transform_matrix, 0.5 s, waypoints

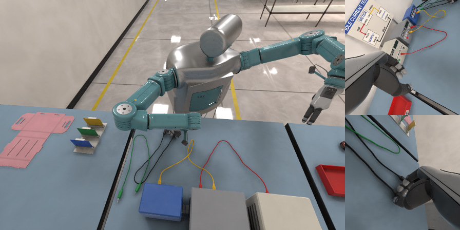R 321 -266 837, -9 10 -99, -75 -66 0, 15, tips 15 31 124, 21 61 125, 4 61 125. L 561 240 1041, 11 6 -99, -48 88 0, 28, tips 15 -25 124, 21 -68 126, 4 -69 125. Base. Camera 762 -401 1556, -61 18 -77, 33 94 -4
right matrix: 0.654 -0.751 -0.090 0.321 -0.745 -0.660 0.100 -0.266 -0.134 0.001 -0.991 0.837; gripper: 0.015; thumb: 0.015 0.031 0.124; index: 0.021 0.061 0.125; middle: 0.004 0.061 0.125
left matrix: -0.870 -0.480 0.114 0.561 -0.476 0.877 0.061 0.240 -0.129 -0.001 -0.992 1.041; gripper: 0.028; thumb: 0.015 -0.025 0.124; index: 0.021 -0.068 0.126; middle: 0.004 -0.069 0.125
base: 0.000 0.000 0.000

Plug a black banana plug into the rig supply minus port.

right matrix: 0.647 -0.757 -0.093 0.322 -0.749 -0.654 0.107 -0.264 -0.142 0.000 -0.990 0.849; gripper: 0.000; thumb: 0.016 0.040 0.122; index: 0.021 0.054 0.124; middle: 0.004 0.056 0.124
left matrix: -0.875 -0.470 0.114 0.562 -0.466 0.883 0.059 0.239 -0.129 -0.002 -0.992 1.041; thumb: 0.016 -0.025 0.124
